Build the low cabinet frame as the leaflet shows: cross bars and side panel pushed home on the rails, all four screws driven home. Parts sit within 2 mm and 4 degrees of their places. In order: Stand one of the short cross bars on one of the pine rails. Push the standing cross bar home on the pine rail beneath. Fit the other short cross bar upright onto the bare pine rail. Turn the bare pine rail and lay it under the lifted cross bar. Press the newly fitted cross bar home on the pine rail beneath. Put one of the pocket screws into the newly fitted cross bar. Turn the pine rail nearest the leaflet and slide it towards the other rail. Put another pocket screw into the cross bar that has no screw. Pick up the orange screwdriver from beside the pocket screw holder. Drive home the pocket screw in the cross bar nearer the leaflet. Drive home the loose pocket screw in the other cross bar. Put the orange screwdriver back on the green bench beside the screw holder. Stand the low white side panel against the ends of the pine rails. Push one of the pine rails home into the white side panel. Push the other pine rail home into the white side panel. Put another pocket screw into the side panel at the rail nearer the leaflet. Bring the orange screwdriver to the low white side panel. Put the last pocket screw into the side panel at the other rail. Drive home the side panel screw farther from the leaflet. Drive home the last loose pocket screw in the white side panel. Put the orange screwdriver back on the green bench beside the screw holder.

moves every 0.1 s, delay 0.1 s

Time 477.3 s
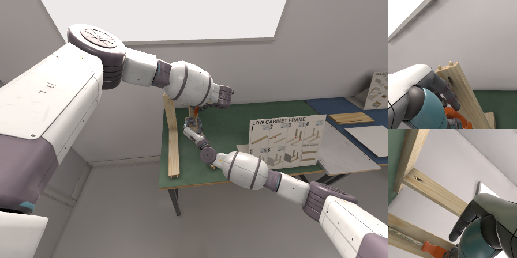C546 R499638404518486597403482516009t521537653i524578655m508554593e609625285 L505627418486595529566531431013t524458652i535424654m507424654e436532344 E502546

L498504501495540512500
L499505500494540511500
L499504500494538511500
L499504501496525507500t496476491
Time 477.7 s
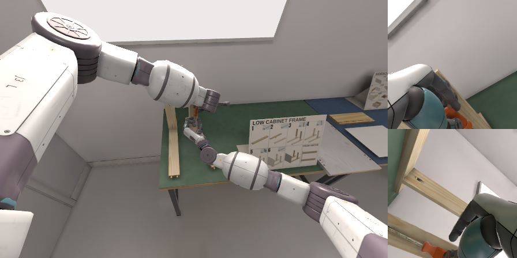C546 R499638404518486597403482516009t521537653i524578655m508554593e609625285 L505627417485594530515532407013t524458652i535425654m507424654e423526342 E502546

L499504501498511502500
hold
hold
hold
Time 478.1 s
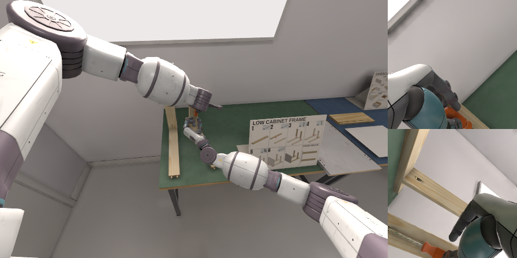C546 R499638404518486597403482516009t521537653i524578655m508554593e609625284 L504627417485594530493530405013t524458652i535425654m507424654e418522340 E502546

L500501499t495477491
L500498498
L501494498
L502489496500499499500
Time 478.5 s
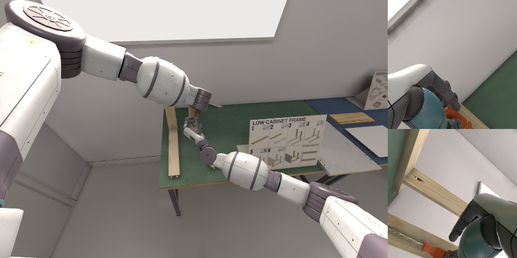C546 R499638404518486597403482516009t521537653i524578655m508554593e609625284 L504627417485594530493529405013t523458652i535425654m507424654e418522339 E502546

L503484492502490496500
L502485490503478492500t497483494i497511496m501512495
L501490491504464486500t498484495i497509497m501512495e521512506
L499495494506453483500t500480493i497510496m501514494
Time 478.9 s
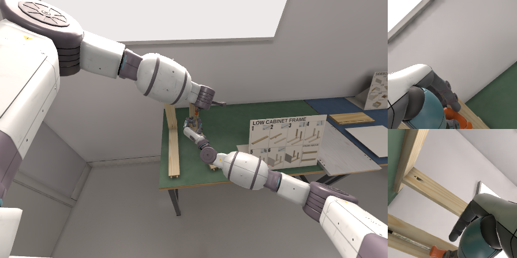C546 R499637404518486597403482516009t521537653i524578655m508554593e609625284 L505621414487594530508532405013t519458652i535426654m508423654e419521340 E502546

L498499496506448481500t502477492i497511496m500515493
L496501497506447481500t504474491
L494501498505447480500
L494501498505447480500t505474491
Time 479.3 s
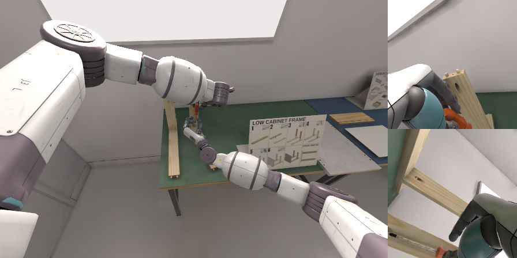C546 R499638404518486597403482516009t521537653i524578655m508554593e609625284 L504620412492595531572527436014t516459652i533428653m509422654e428532343 E502546

L493502498504447480500e521524503
L495502498503447480500e522507502
L496500499502447480500t507474491m499516493e519498502
L497500499502447480500e513497501
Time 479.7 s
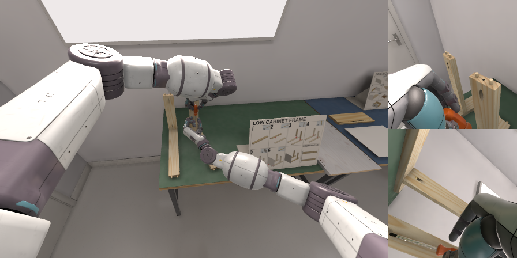C546 R499638404518486597403482516009t521537653i524578655m508554593e609625284 L502620412497594533600502502014t516459652i533428653m509422654e436541344 E502546

L497501498501447480500
L497500499501448480500
L497501500500448480500
L497501501500448480500t507474491i498511496
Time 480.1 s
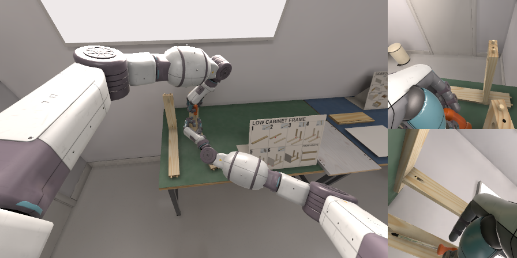C546 R499638404518486597403482516009t521537653i524578655m508554593e609625284 L501620411499594535570476567014t517459652i533427654m509422654e437543344 E502546

L499500500500448481500e473516496
L500500500501448481500
L502500500501448481500t508474491
L502500500501448481500e455524489
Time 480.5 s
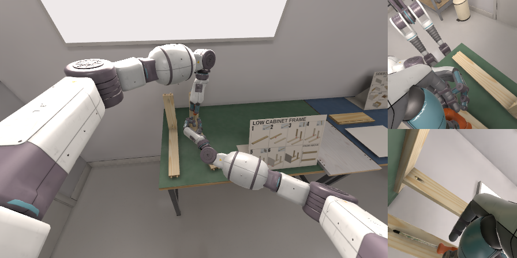C546 R499638404518486597403482516009t521537653i524578655m508554593e609625284 L501620411497593536501464593014t518459652i534427654m510423654e427550343 E502546

L502500501501448481500
L503500501501448482500
L504499501502449483500
L505499501503450484500
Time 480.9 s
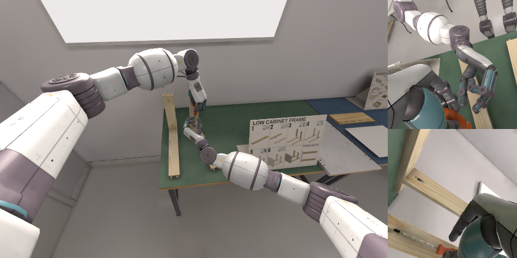C546 R499638404518486597403482516009t521537653i524578655m508554593e609625284 L502620412493593535432470567014t519460652i534427654m509423654e410557338 E502546

L505500501503453485500t507473491
L506500500503457486500
L506500501504462488500e478516487
L506501503504469491500e488520490
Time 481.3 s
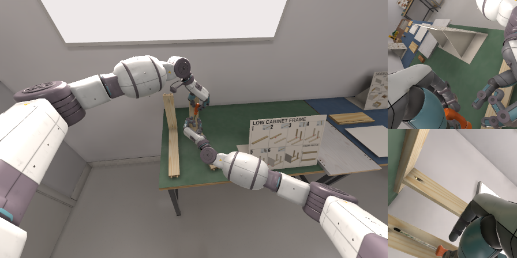C546 R499638404518486597403482516009t521537653i524578655m508554593e609625284 L504620412488594532402485509014t521459652i534426654m509423654e396560332 E502546

L505504505502478494500
L502506508502488497500
L499511508t506475491
L497513507t505481494i498509497m499511495
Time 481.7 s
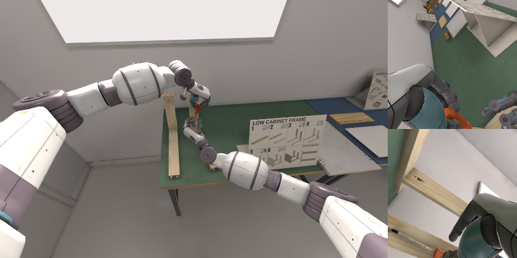C546 R499638404518486597403482516009t521537653i524578655m508554593e609625284 L505621414486594531403493476014t521459653i534426654m509424654e394566330 E502546

L497508505t505482494
hold
Lt503481494
hold
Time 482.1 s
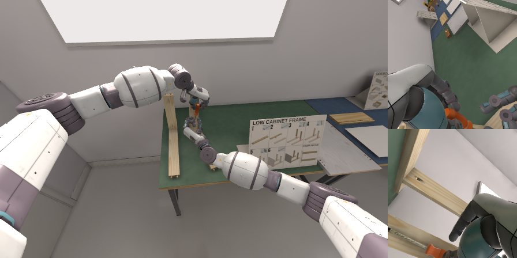C546 R499638404518486597403482516009t521537653i524578655m508554593e609625284 L504625416486594532403494475015t524460653i534425654m509425654e394568330 E502546

L500501500500500500500
hold
hold
L501501498501501500500t501481494m499509496
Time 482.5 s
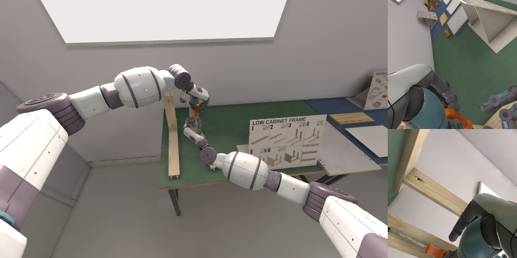C546 R499638404518486597403482516009t521537653i524578655m508554593e609625284 L504625416486594531403494475015t524460653i534425654m509425654e394568330 E502546

L502504495503502501500
L502506495503502501500
R500500500 L501506498
L500504501
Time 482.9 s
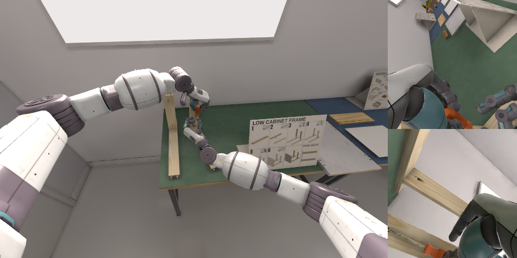C546 R499638404518486597403482516009t521537653i524578655m508554593e609625284 L505627415486593534403494477015t523460653i534425654m508425654e394569329 E502546

L499504502
L499505501500505502500t501479493i498511496m500510495
L499506502499513504500t502477492i497513496m500512495
L499506502497523508500t502474490i497514495m500513494
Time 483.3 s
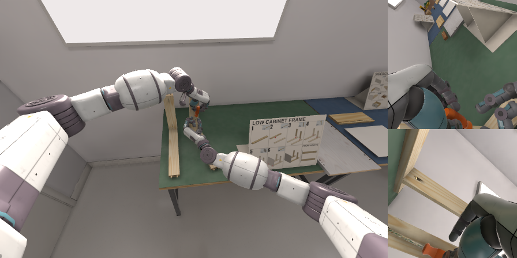C546 R499638404518486597403482516009t521537653i524578655m508554593e609625285 L505627415486593535402492482014t523460653i534425654m508425654e394569330 E502546

L498506504495532511500t502473490
L498506504495537513500
L498506503494539513500
L499506503494539514500
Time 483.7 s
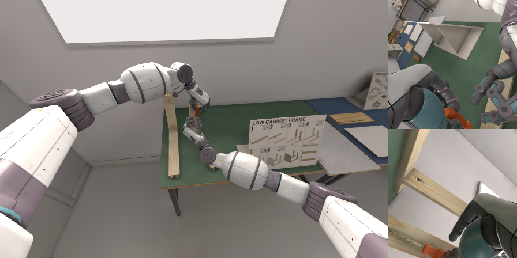C546 R499638404518486597403482516009t521537653i524578655m508554593e609625285 L505628416489593536406478526014t523459653i534425654m508425654e401566334 E502546

L500503503494539514500
L500503502494539514500
L500504502494539514500
L500504502494539514500t501474491
